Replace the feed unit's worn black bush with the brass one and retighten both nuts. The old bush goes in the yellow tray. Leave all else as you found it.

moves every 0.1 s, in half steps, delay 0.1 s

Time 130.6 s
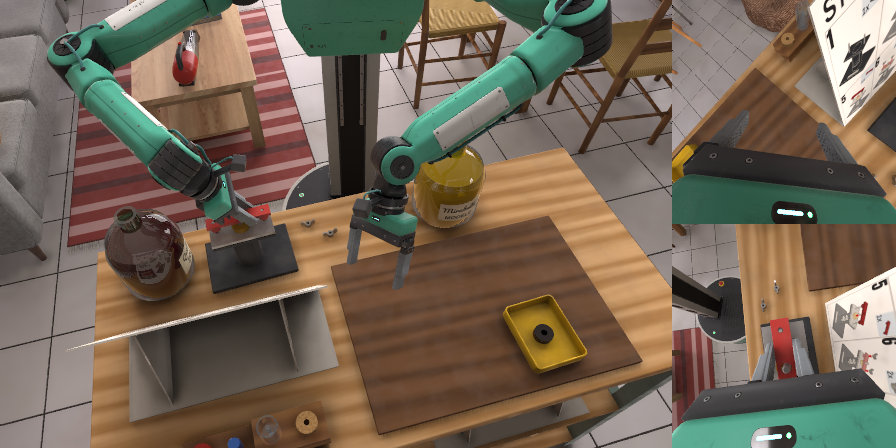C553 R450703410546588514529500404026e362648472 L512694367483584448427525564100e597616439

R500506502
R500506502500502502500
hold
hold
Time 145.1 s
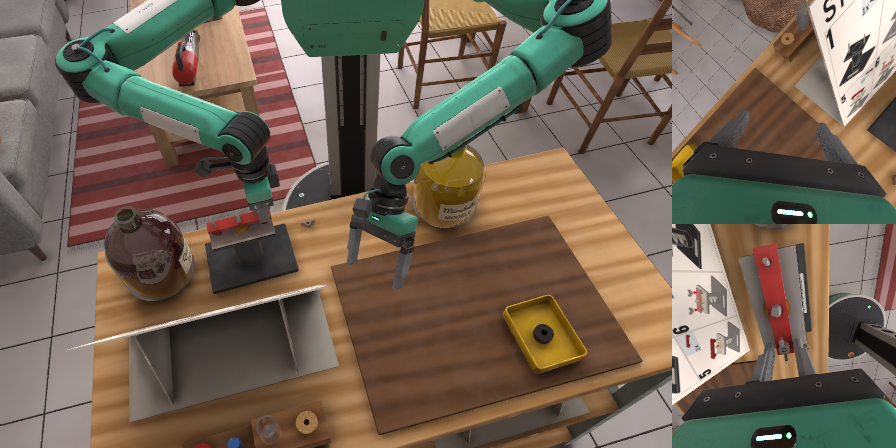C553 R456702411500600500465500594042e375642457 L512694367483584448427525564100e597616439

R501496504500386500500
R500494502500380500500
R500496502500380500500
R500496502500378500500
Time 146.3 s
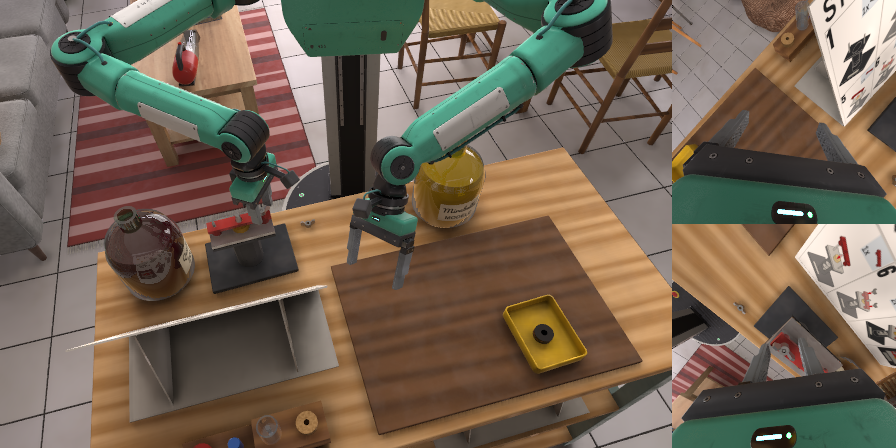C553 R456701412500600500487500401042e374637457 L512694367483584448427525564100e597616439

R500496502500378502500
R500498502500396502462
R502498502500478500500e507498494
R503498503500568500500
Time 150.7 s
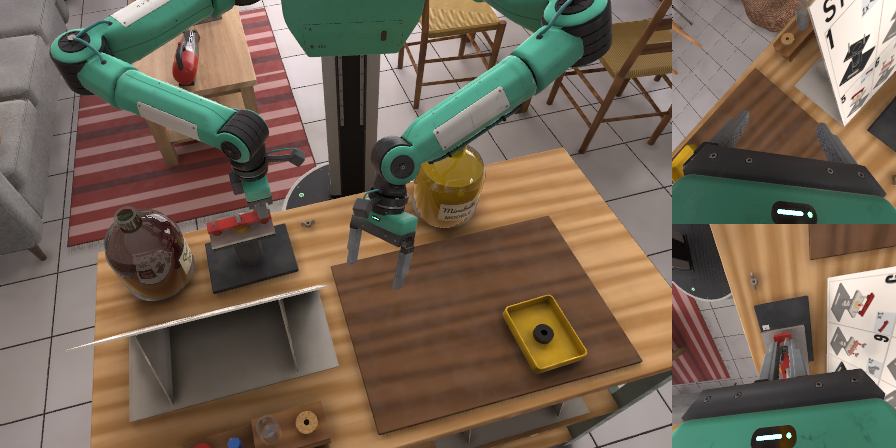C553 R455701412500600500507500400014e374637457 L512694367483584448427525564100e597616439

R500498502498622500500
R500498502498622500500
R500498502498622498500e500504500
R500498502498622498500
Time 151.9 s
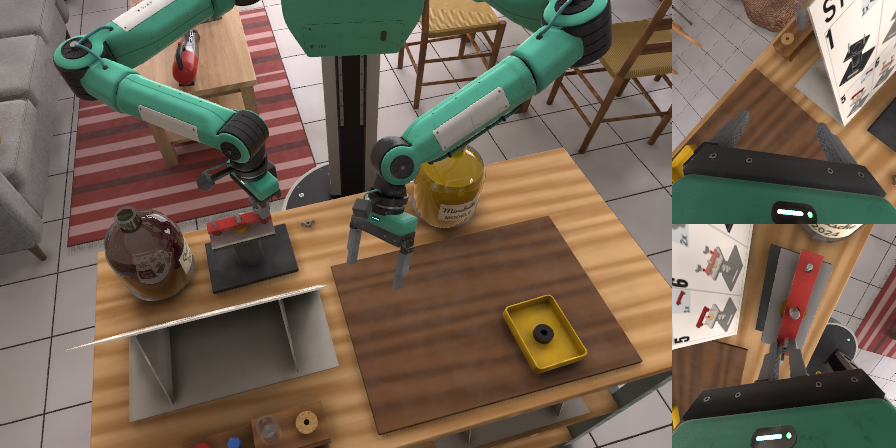C553 R455701412500600500451500587014e374640457 L512693367483584448427525564100e597616439

R502498502500522500500
R502498502500432500500
R503498503500386500500
R501498504500378500500e502492498
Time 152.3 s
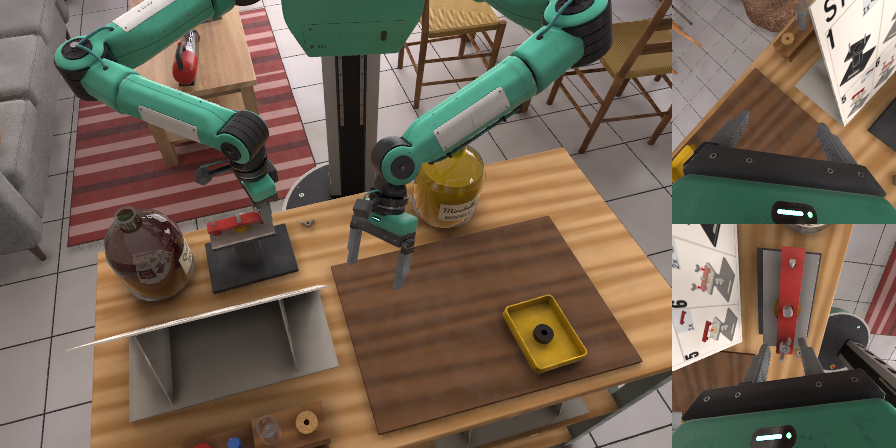C553 R455701412500600500430500572042e374641457 L512694367483584448427525564100e597616439

R500498502500378500500
R502498502500380500500
R502498502500378502500
R500498502500378502500e505492495
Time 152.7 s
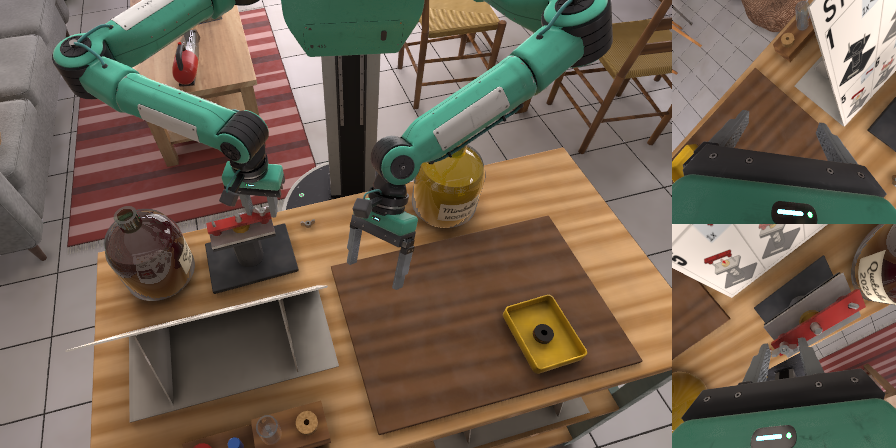C553 R455701412500600500401500490042e374639457 L512694367483584448427525564100e597616439

R500498502500378500500
R501498504500380500500
R501498504500378500500
R502498502500378500496e502492498
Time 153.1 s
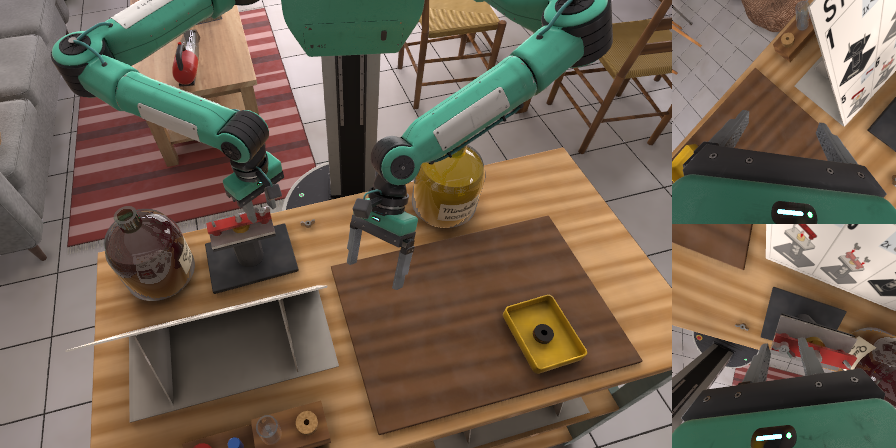C553 R455701412500600500446500416042e374638457 L512694367483584448427525564100e597616439

R502498502500378500500
R502496502500396502462
R500498502500478502500
R500498502500568500500
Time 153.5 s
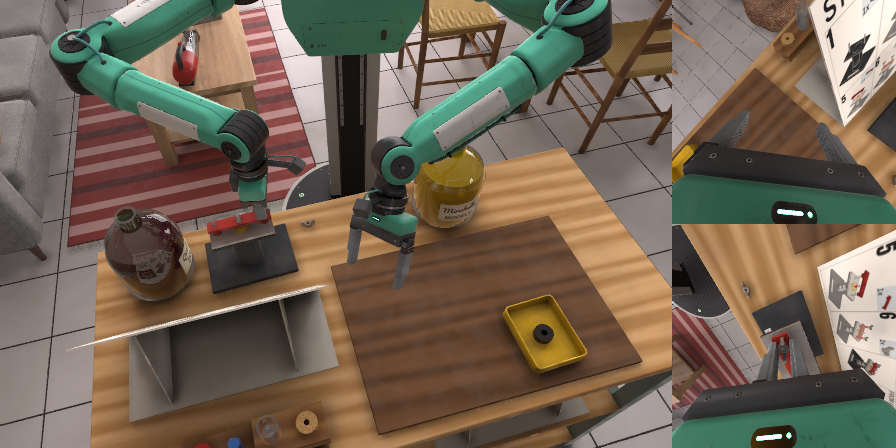C553 R455701412500600500503500400014e374637457 L512694367483584448427525564100e597616439

R500498502500614498500e500504500
R500498502500622498500
R502498502498622500500
R502498502498622500500
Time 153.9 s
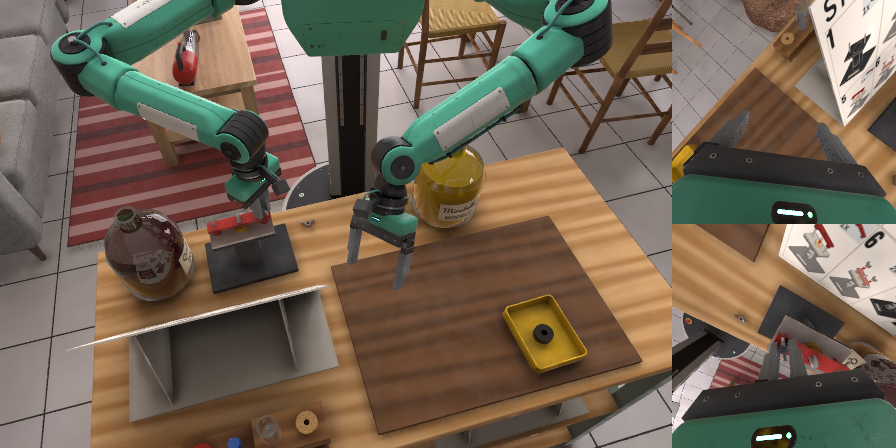C553 R455701412500600500426500433014e374638457 L512694367483584448427525564100e597616439

R502498502498622500500e502502498
R502498502498622500500
R502498502498620500500
R502498502498622498500
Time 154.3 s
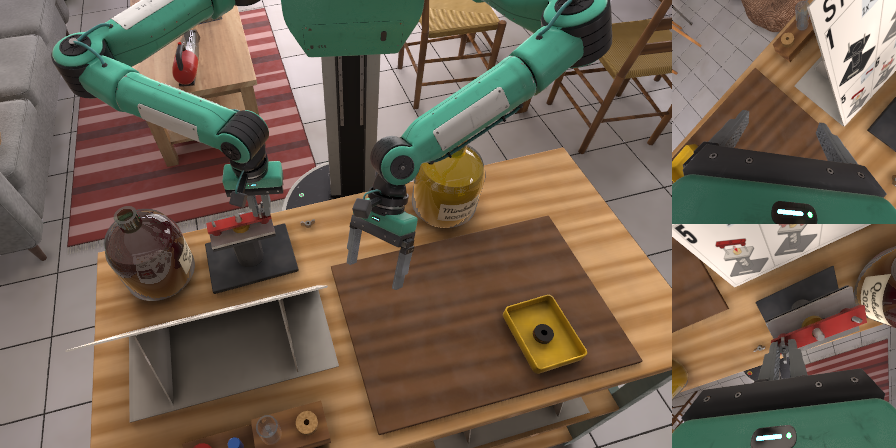C553 R455701412500600500401500516014e374639457 L512694367483584448427525564100e597616439

R502498502498622498500e500502500
R502498502500620498500
R502498502500620500500
R502498502500614500500
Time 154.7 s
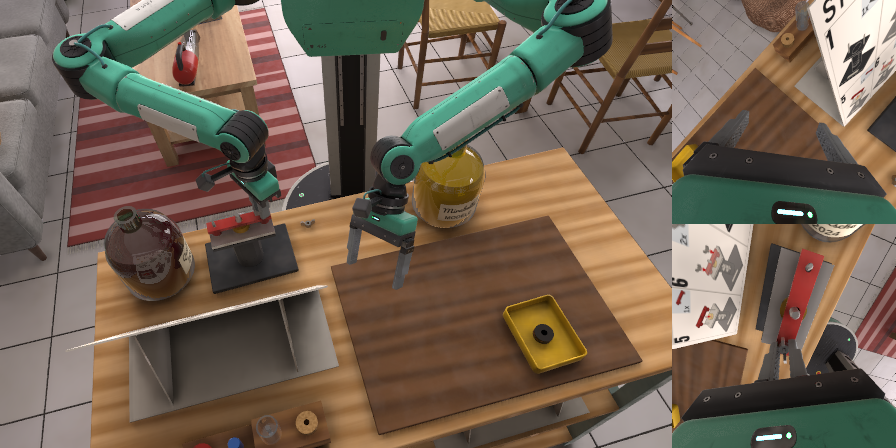C553 R455701412500600500450500587014e374640457 L512694367483584448427525564100e597616439

R502498502500572500500
R502498502500526500500
hold
hold
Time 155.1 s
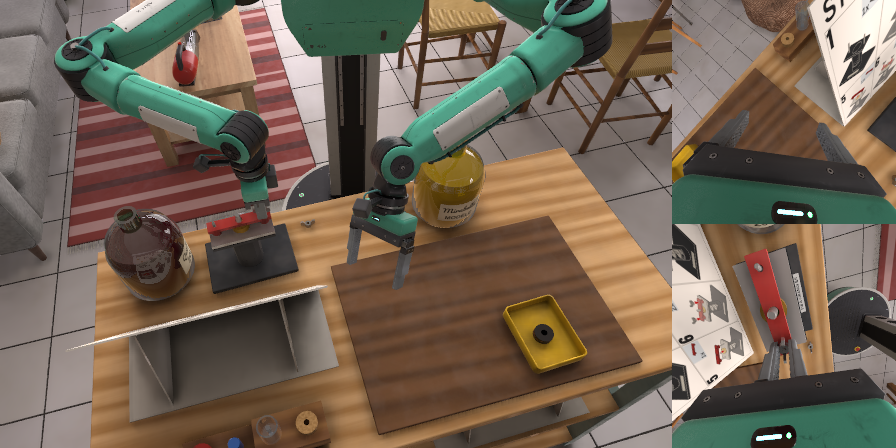C553 R455701412500600500481500598014e374641458 L512694367483584448427525564100e597616439

R502498502500450500528
R502498502500400500500e502494498
R502498502500380500500
R502498502500378500500
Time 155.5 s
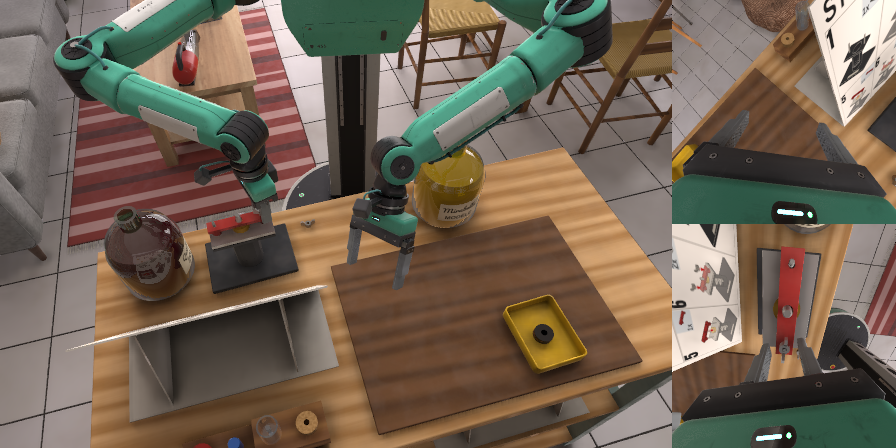C553 R455701411500600500430500572042e374640457 L512694367483584448427525564100e597616439

R501498504500378500500e502492498
R501498504500380500500
R500498502500378502500
R502498502500378502500
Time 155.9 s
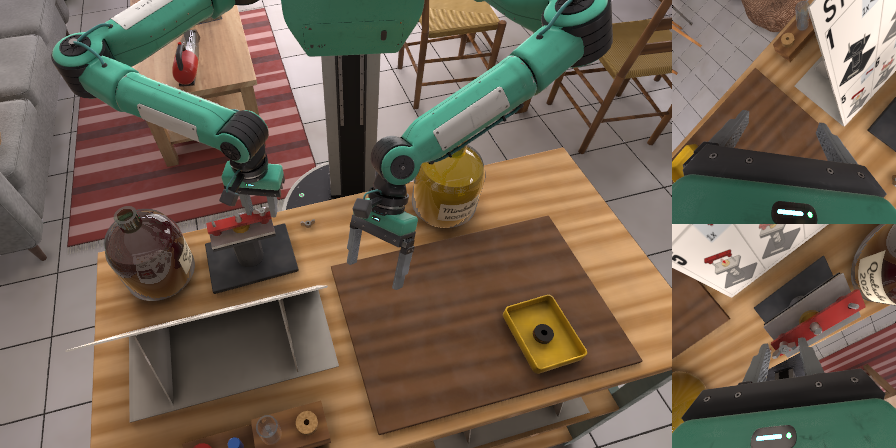C553 R455701412500600500401500490042e374639457 L512694367483584448427525564100e597616439

R502498502500378500500
R500498502500378500500e502490498
R500498502500378500500
R500496502500380500500
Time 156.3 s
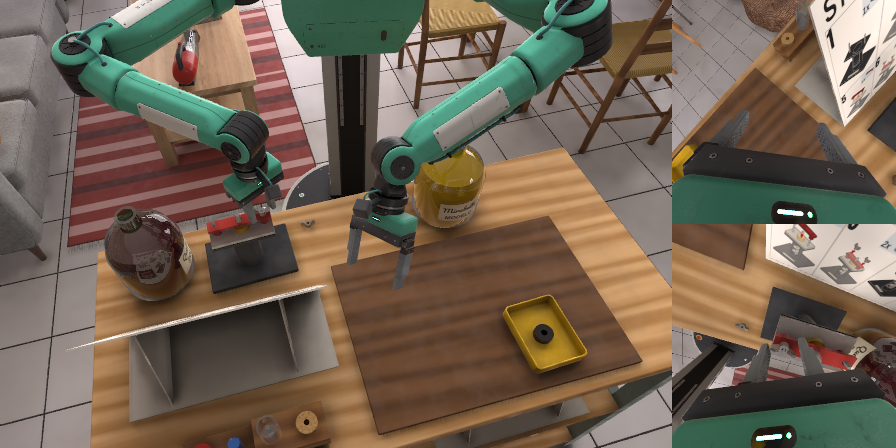C553 R455701412500600500446500416042e374637457 L512694367483584448427525564100e597616439

R503498503500380502500
R503498503500378502496
R502498502502378500500
R500498502502396500462e502490498
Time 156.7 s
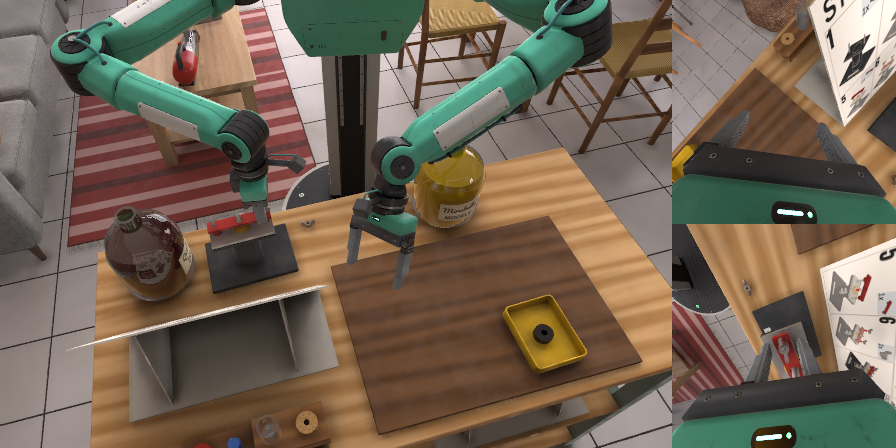C553 R455701412500600500532500405038e374637457 L512694367483584448427525564100e597616439

R500498502500478500500
R500498502498568500500
R502498502498612500500
R502498502500622500500
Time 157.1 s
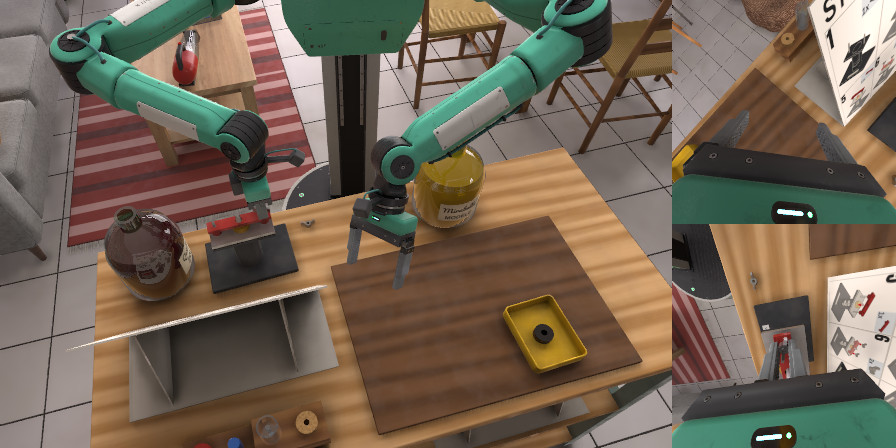C553 R455701412500600500507500400014e374637457 L512694367483584448427525564100e597616439

R502498502500622500500e502502498
R502498502498622500500
R502498502498622500500
R502498502498622500500
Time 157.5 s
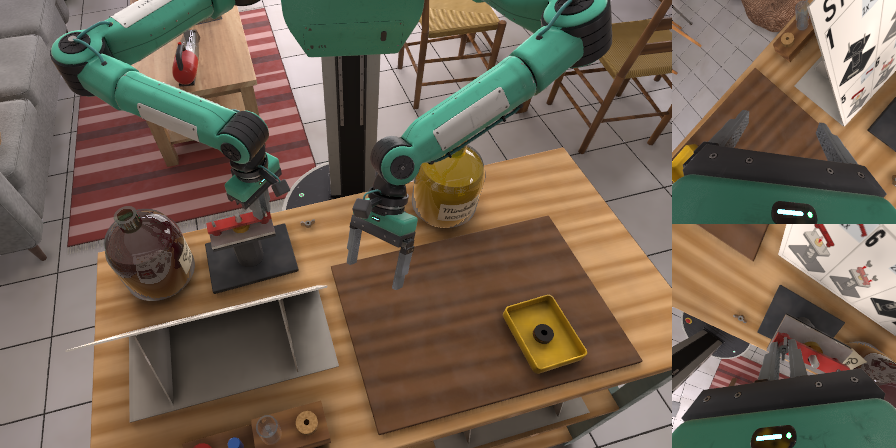C553 R455701412500600501426500433014e374638457 L512694367483584448427525564100e597616439

R502498502498622498500
R502498502498620500500e503502497
R500498502498622500500
R502498502498622500500
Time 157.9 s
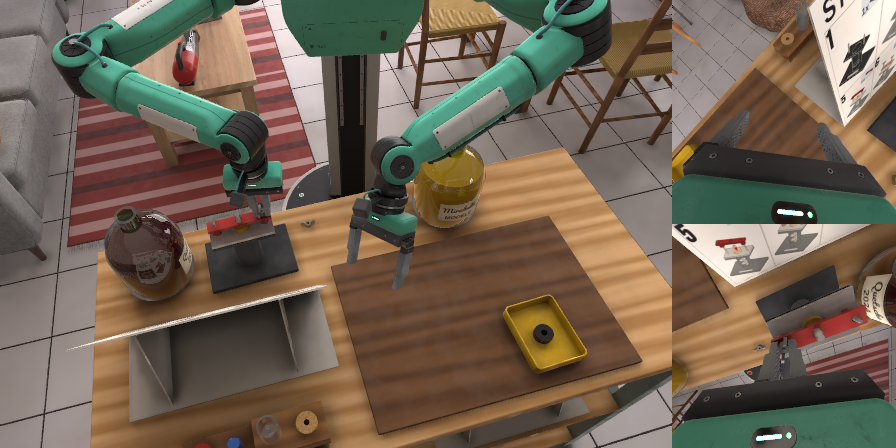C553 R455701412500600500401500516014e374639457 L512693367483584448427525564100e597615439

R500498502498622500500
R502498502498622500500e502502498
R502498502500622500500
R502498502500604500528
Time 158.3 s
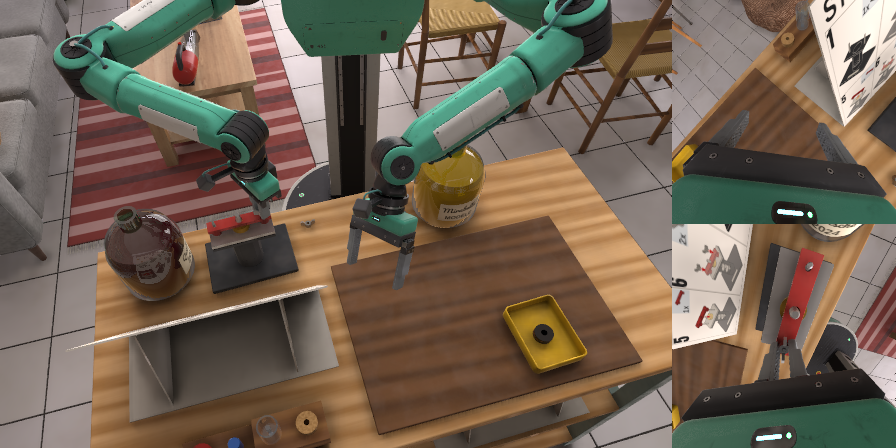C553 R455701412500600500451500587014e374640457 L512694367483584448427525564100e597616439

R502498502500522500500
R500498502500432500500
R500498502500388500500
R500498502500380500500e502492498
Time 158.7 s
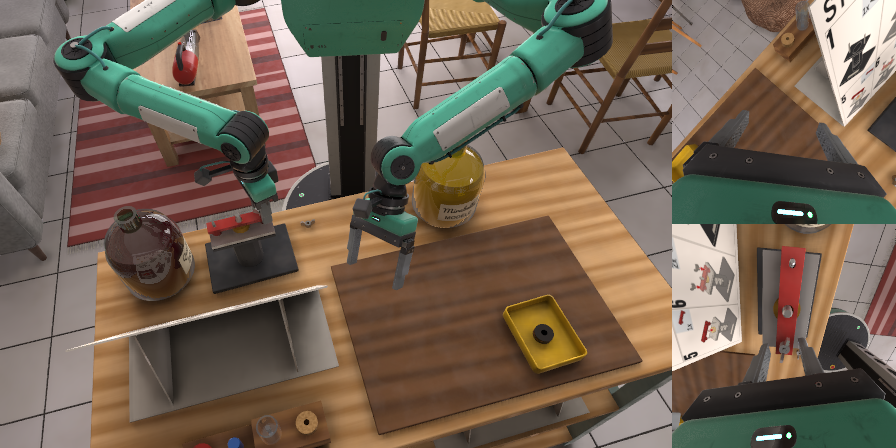C553 R455701412500600500430500572042e374641458 L512694367483584448427525564100e597616439

R502498502500378500500
R502498502500378500500
R501498504500380502500
R500496502500378502500e505492495
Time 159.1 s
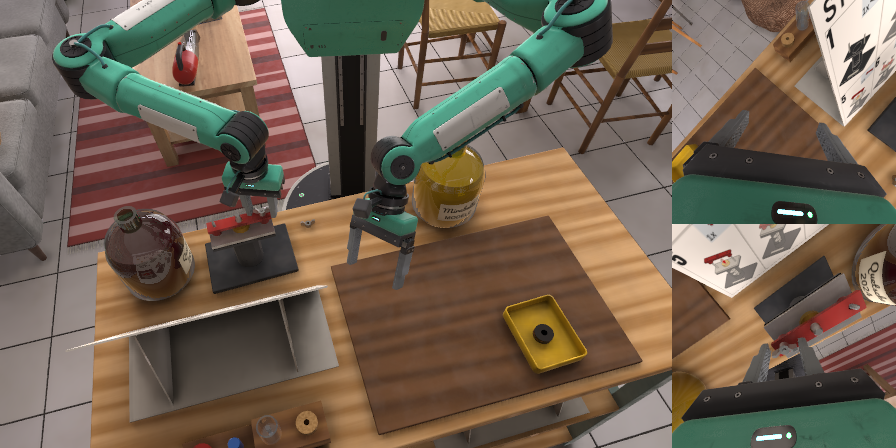C553 R455702412500600500400500490042e374639457 L512694367483584448427525564100e597616439

R502496502500378500500
R502498502500378500500
R501500504500380500500
R501498504500380500496e502490498
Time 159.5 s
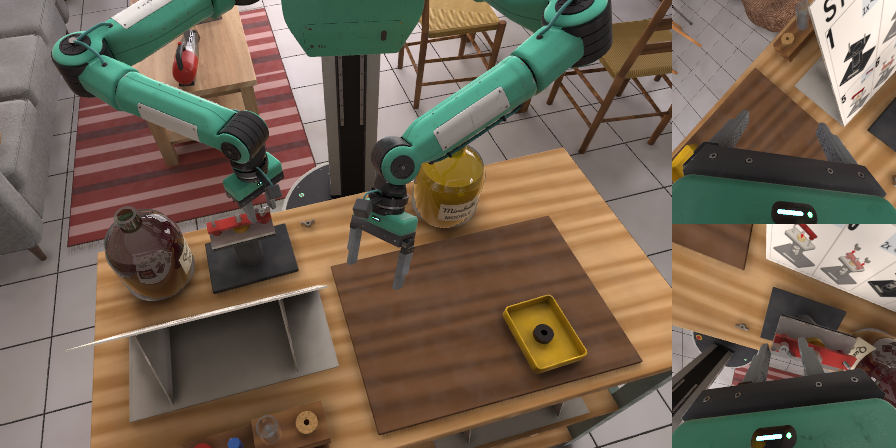C553 R455701412500600500446500416042e374638457 L512694367483584448427525564100e597616439

R500498502500380502500
R502496502500396502463
R503498503500478500500
R500498502500568498500
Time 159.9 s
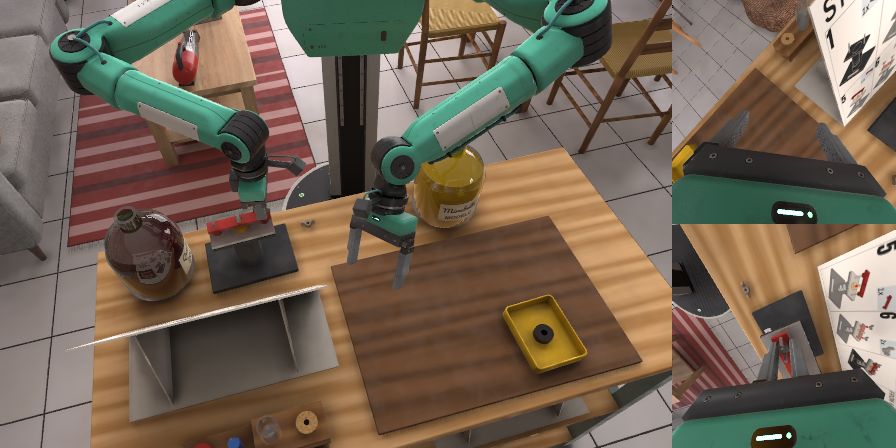C553 R455701412500600500503500400014e374637457 L512694367483584448427525564100e597616439

R500498502500612498500
R500498502500622500500e503504497
R500498502500622500500
R500498502498622500500
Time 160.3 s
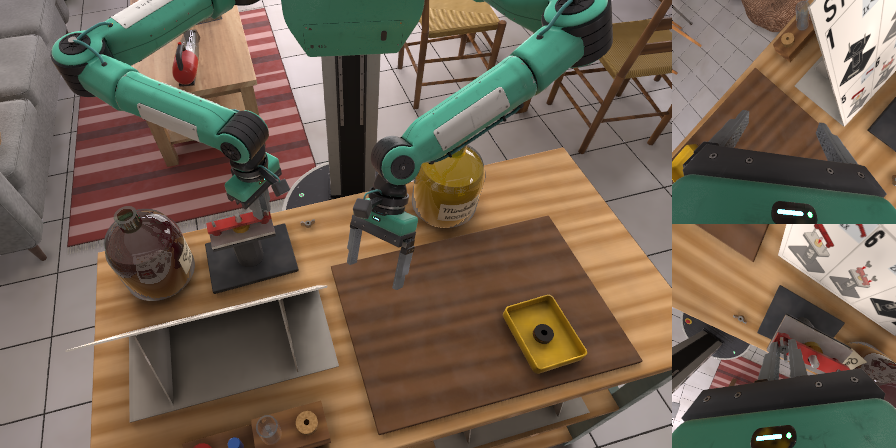C553 R455701412500600500426500433014e374638457 L512693367483584448427525564100e597615439

R500498502498622500500e503506497
R502498502498620500500
R502498502498620500500
R502498502498622500500e503506497
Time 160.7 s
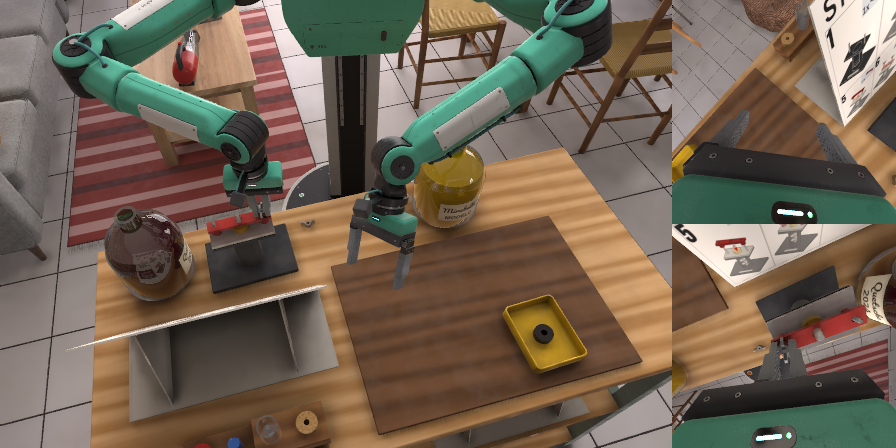C553 R455701412500600500401500515014e374640457 L512694367483584448427525564100e597616439

R500498502498622500500
R500498502498622498500
R502498502498622498500e500504500
R502498502500614500500
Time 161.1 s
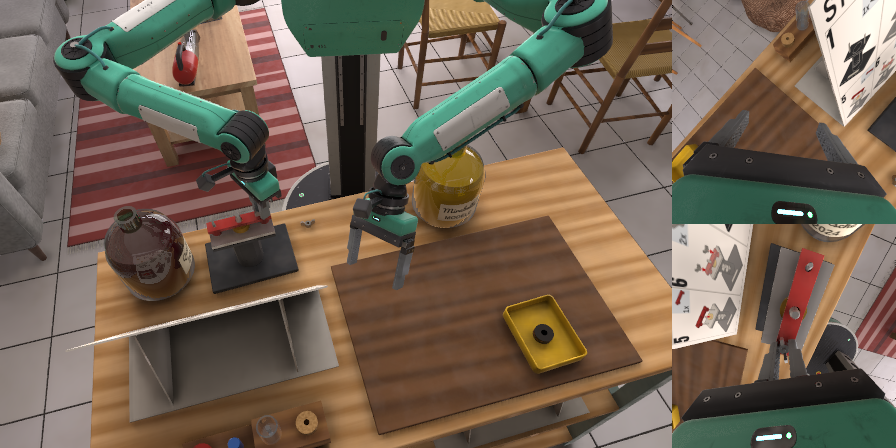C553 R455701412500600500451500587014e374641458 L512694367483584448427525564100e597616439

R502498502500572500500
hold
hold
hold
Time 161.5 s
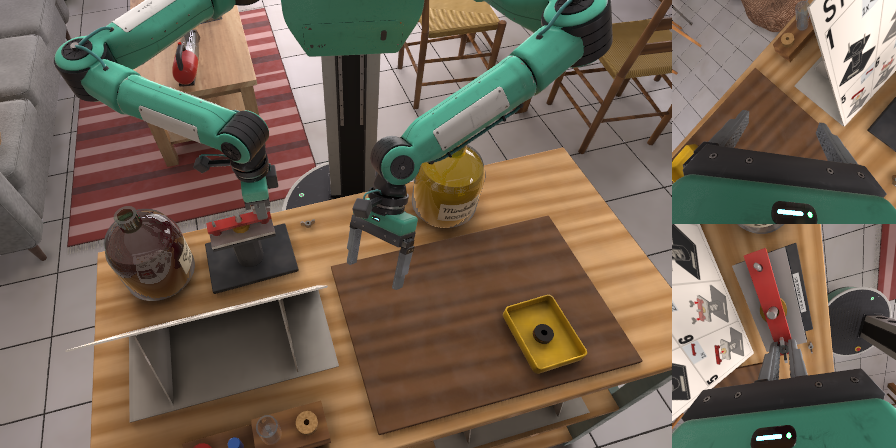C553 R455701412500600500481500598014e374641458 L512694367483584448427525564100e597616439

R502498502500450500528
R502498502500400500500
R500498502500380500500e502492498
R500498502500380500500
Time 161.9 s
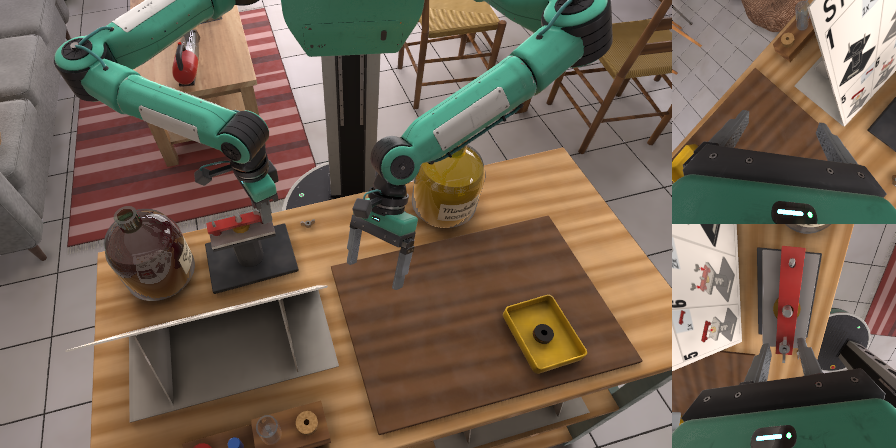C553 R455701412500600500430500572042e374640458 L512694367483584448427525564100e597616439

R500498502500380500500
R500498502500378502500
R500498502500378502500e505492495
R502498502500378500500
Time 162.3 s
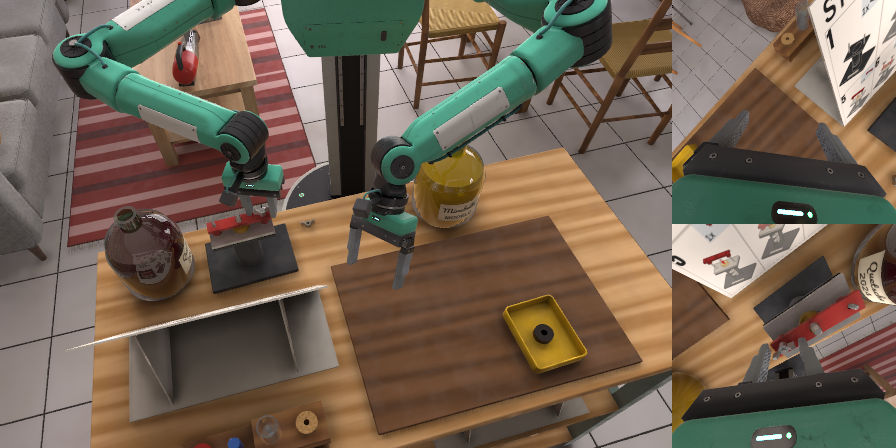C553 R455702412500600500401500490042e374639457 L512693367483584448427525564100e597616439

R503498503500378500500
R501498504500378500500
R500498502500378502500e505490495
R502498502500380502500
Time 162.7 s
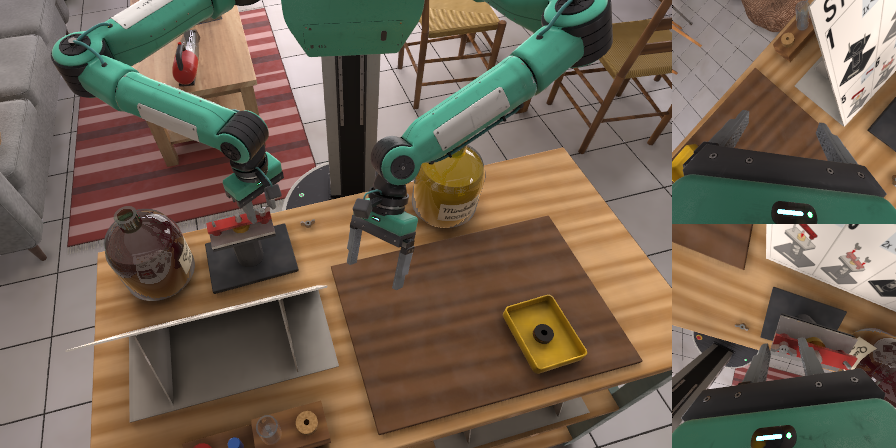C553 R455702412500600500446500416042e374638457 L512694367483584448427525564100e597616439

R502498502500378500500
R501498504502378500496
R501498504500378502500
R502498502500396502462
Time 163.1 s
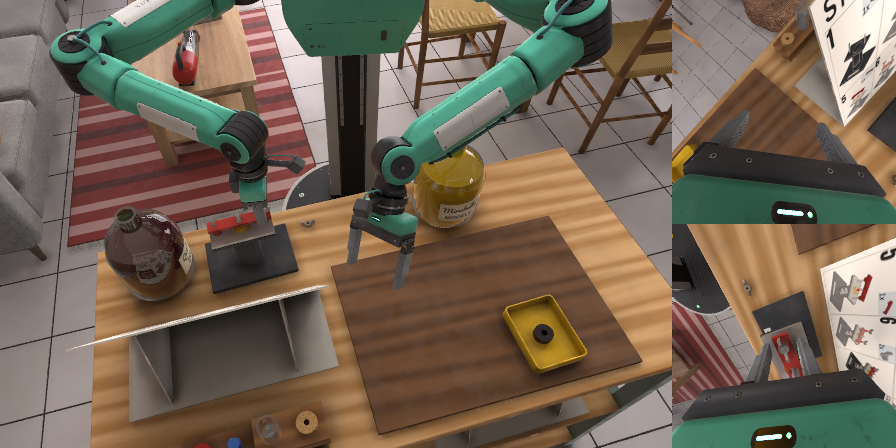C553 R455702412500600500532500405038e374637457 L512694367483584448427525564100e597616439

R502498502500478500500e502496498
R500498502500568498500
R502498502500612500500
R502498502500622500500
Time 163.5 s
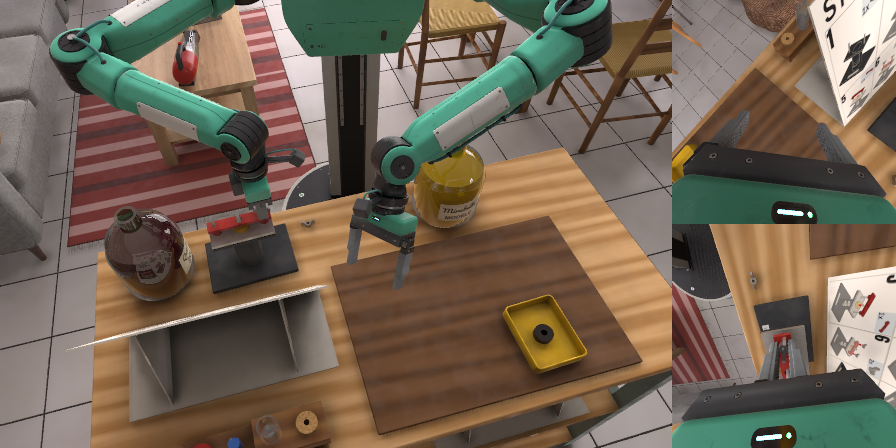C553 R455702412500600500507500400014e374637457 L512694367483584448427525564100e597616439

R502498502498622498500e503500497
R502498502498622498500
R502498502498622500500
R502498502498622500500
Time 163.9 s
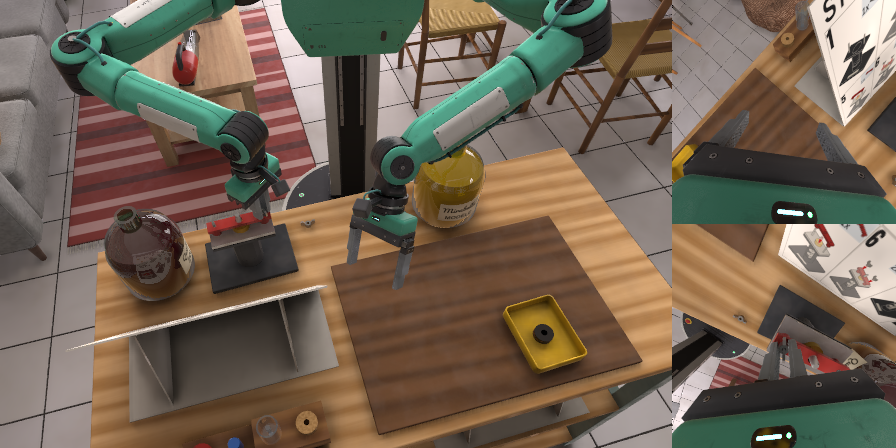C553 R455702412500600500426500432014e374638457 L512694367483584448427525564100e597616439

R502498502498622500500
R502498502498622500500e503504497
R502498502498622500500
R502498502498620500500
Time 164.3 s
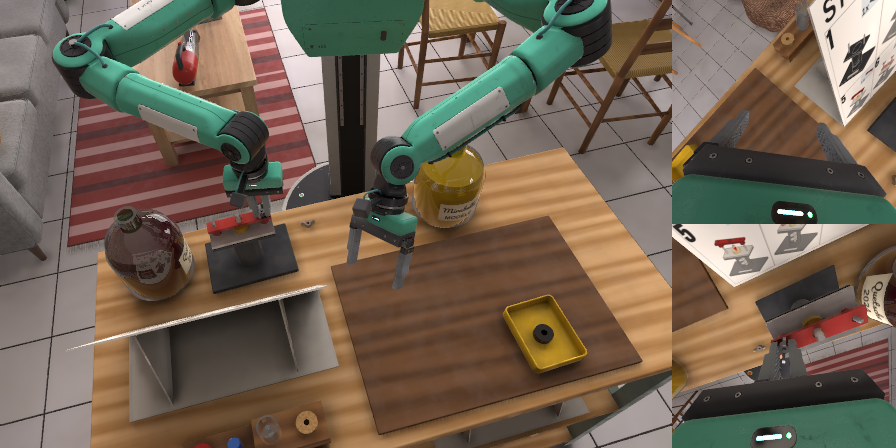C553 R455702412500600501401500516014e374639457 L512693367483584448427525564100e597616439

R500498502498620500500
R500498502498622500500e503502497
R502498502498624498500
R502498502498606498528
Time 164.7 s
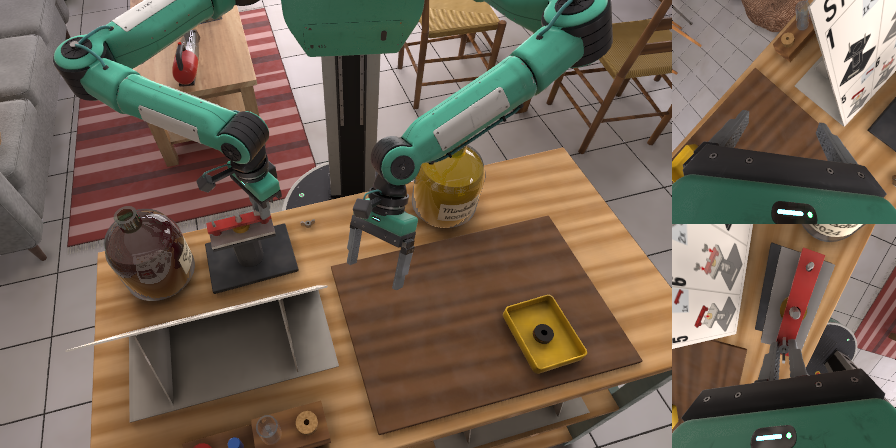C553 R455702412500600500451500587014e374640457 L512694367483584448427525564100e597616439

R502498502500522500500
R500498502500432500500
R500498502500388500500
R500498502500380500500e505488495
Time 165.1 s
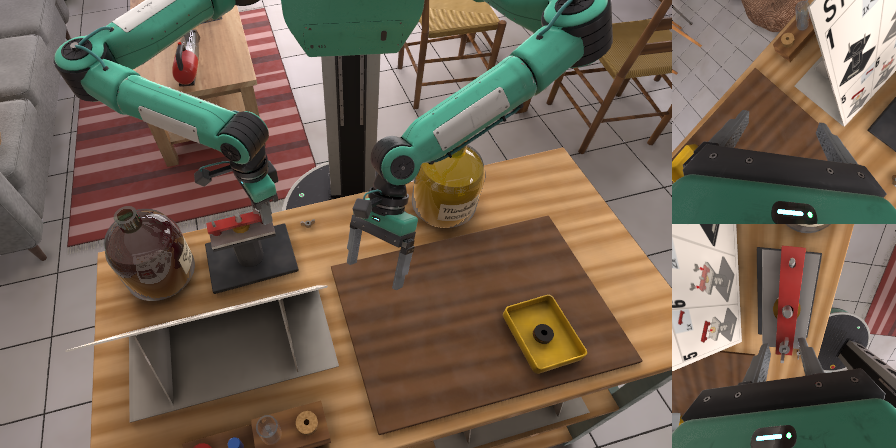C553 R455702412500600500430500572042e374641458 L512694367483584448427525564100e597616439

R502498502500378502500
R502496502500378502500
R503498503500380500500
R500498502500380500500
